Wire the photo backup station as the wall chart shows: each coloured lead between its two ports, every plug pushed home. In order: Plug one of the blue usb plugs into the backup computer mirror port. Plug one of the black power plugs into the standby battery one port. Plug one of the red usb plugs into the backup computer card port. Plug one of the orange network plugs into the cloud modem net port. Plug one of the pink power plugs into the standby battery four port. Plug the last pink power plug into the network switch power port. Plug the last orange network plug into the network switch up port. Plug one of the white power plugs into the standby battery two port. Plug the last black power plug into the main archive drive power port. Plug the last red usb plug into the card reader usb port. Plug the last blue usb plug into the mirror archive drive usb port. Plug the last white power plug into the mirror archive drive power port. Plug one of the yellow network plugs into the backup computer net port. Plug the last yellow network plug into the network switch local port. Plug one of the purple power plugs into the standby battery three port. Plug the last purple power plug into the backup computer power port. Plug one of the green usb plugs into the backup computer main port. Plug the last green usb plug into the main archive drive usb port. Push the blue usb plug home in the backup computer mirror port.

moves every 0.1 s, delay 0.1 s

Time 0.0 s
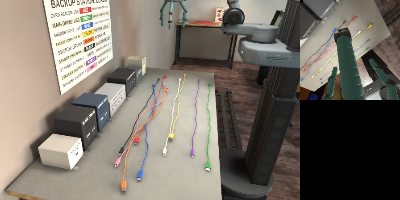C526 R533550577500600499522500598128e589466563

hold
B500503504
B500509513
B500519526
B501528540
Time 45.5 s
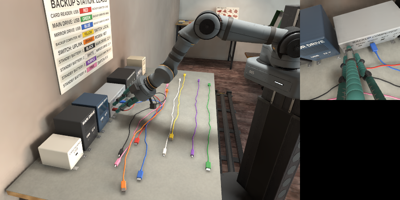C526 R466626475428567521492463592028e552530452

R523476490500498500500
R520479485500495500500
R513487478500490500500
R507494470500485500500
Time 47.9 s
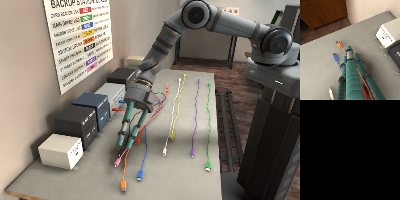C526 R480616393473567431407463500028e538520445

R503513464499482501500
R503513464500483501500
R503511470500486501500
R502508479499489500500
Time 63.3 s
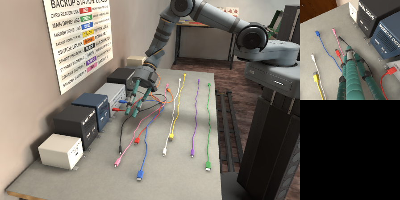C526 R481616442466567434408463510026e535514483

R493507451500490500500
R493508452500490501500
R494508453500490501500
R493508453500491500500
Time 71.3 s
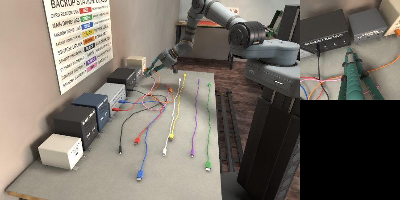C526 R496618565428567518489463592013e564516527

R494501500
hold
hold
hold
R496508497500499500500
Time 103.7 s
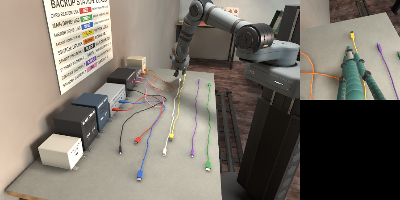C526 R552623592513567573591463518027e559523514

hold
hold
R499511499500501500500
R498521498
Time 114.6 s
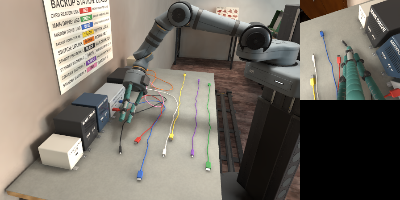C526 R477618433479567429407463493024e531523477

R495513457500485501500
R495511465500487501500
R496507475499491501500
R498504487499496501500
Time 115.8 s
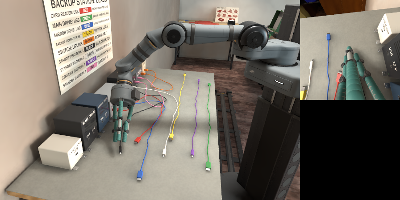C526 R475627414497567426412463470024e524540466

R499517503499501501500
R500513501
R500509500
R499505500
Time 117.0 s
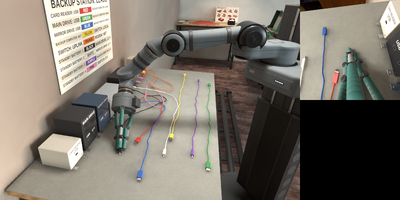C526 R475634415496567426412463471014e524549468

R499488500500501500500
R498476500500503500500e502473495
R499471500499506500500
R501475500497509500500
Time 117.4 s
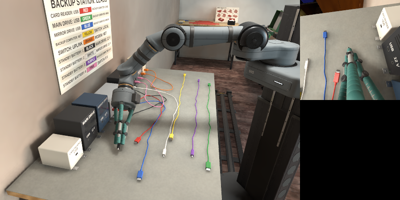C526 R474628415493566426411462474013e524543467

R498479502496514501500
R498483503496517501500
R499485502496517501500
R498486502496517501500
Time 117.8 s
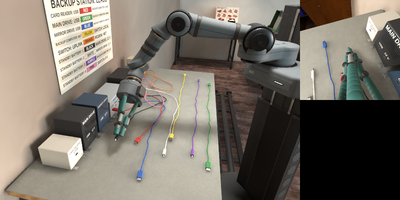C526 R473619416475562425409460497013e529530466

R497489503496518501500
R497492503497518501500
R498495503497518501500
R498497503498518501500
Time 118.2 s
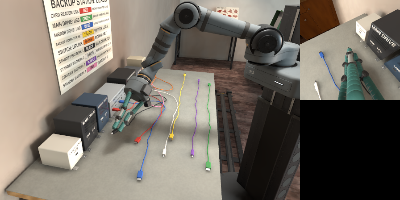C526 R472615417455557432412459524013e535522462

R498499504499519501500e519496482
R498500504499519501500e520498480
R498500503499519501500e518501479
R498501504499519501500
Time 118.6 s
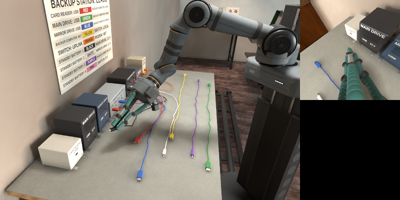C526 R472614419437555446423458548013e543520456

R497500504500519500500
R498500504501519499500
R498500504501519499500
R499500504501519499500
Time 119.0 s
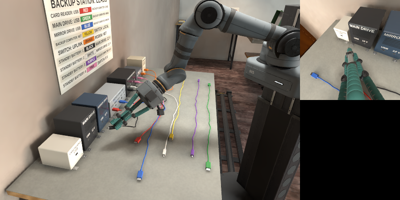C526 R471614421424555465439459568013e550520446

R498500504501519498500
R498499504501520498500
R498499504501520498500
R499499504501519498500
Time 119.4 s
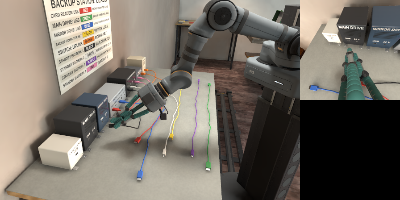C526 R471614423419558488459460582013e556519434

R499499504500519497500
R499499504499519496500
R498499503500518495500
R496500503500517495500
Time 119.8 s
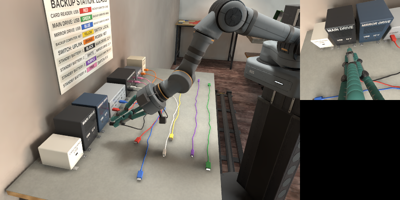C526 R471614426422562510481462590013e559519425

R490504504500513496500
R483507505499509498500
R481509506499505499500
R483508504
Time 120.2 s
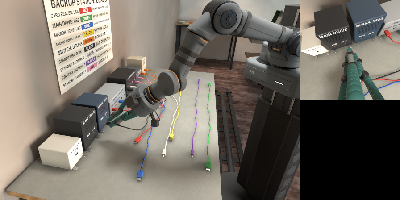C526 R466617428429566523495463593013e553519419

R489505502500500500500
R495501500
hold
R500500500
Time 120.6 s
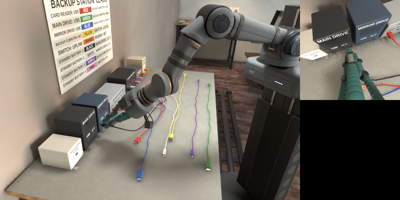C526 R462619428429567523496463593013e549523420

hold
hold
R498508498
R495515495
R492518495
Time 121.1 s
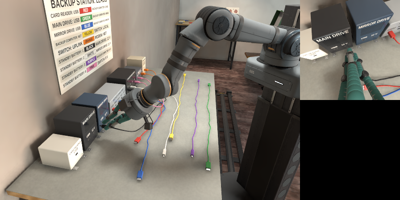C526 R462621428429567523496463593013e549524420

R491515496
R492510498
R493505500
R494502501
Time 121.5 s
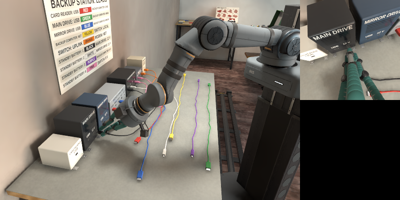C526 R458627427429566524496463593013e545531419

R494501501
R494500500
R493500502
R492499503
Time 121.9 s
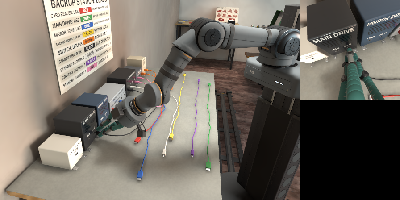C526 R455627427429567523495463593013e544532420

R491499503
R489499504
R488499504
R488499504500500501500
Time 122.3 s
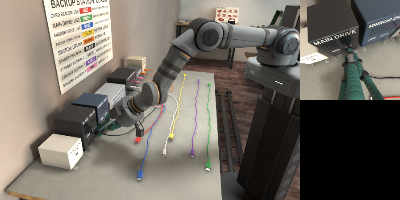C526 R454627427430568523495463593013e542532421

hold
hold
R497499503
R502499502
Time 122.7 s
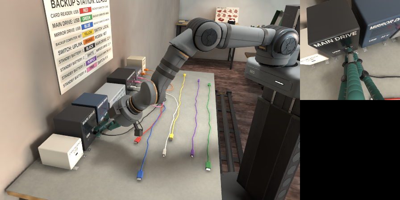C526 R453627427430568523495464593013e541532421

hold
R502499501
hold
hold
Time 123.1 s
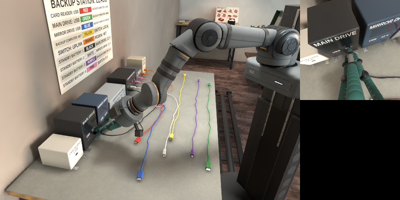C526 R453627427429567523495463593013e542532421

R502499502500501500511
hold
hold
hold
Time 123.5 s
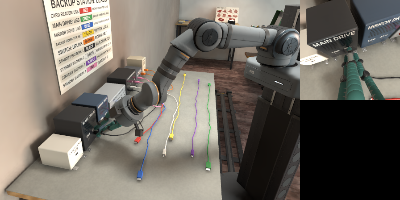C526 R454627428430567523496463593023e542532421

hold
hold
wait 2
R510490497500500500506
R520480495500499500500
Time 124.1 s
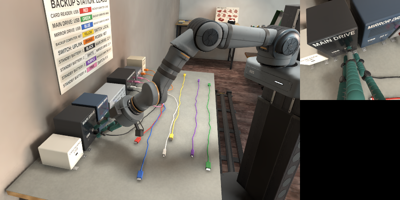C526 R454627428430567523496463593024e542532421

R525476495500497500500
R523479497500495500500
R518486499500491500500e523484507
R514493500501486500500e520491513
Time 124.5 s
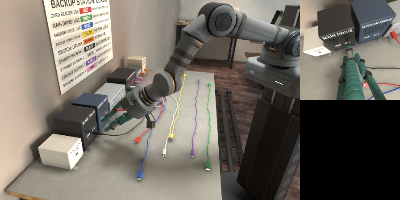C526 R464617425428567518490464593030e550521420

R513496501501483500500e517493519
R512498502500482500500
R512500503500482499500
R512499502500481499500
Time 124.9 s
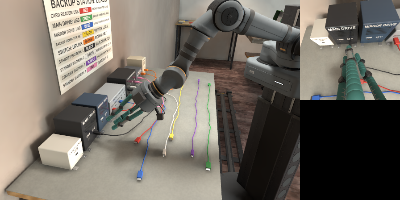C526 R469615426425566500467462587030e558519427

R512500501500480499500
R511501501499480500500
R511501501499481500500
R512500501499481499500
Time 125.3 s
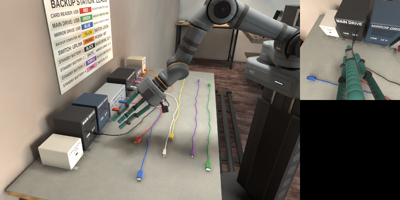C526 R474615427428567480444462574030e557515438

R512500500499480499500
R511501501499480500500
R511500502499480500500
R512500501499480500500
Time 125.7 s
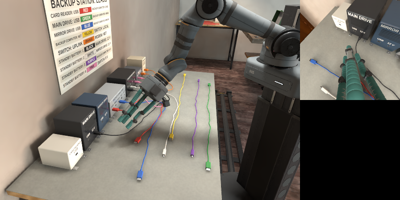C526 R479615427437567460425462555030e551513450

R512500501499480500500
R512501502499480500500
R512505502500480500500
R512509502500480500500
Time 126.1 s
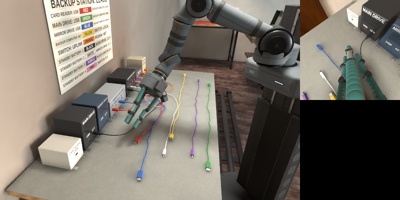C526 R485616428451567444413463531030e546513461

R512512502499481500500
R512514503499482500500
R511513503500485500500
R508509502500489500500
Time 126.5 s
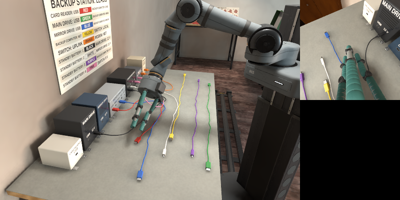C526 R490621429468567432407463506030e539518470

R505505500500494500500
hold
R500501500
hold
hold
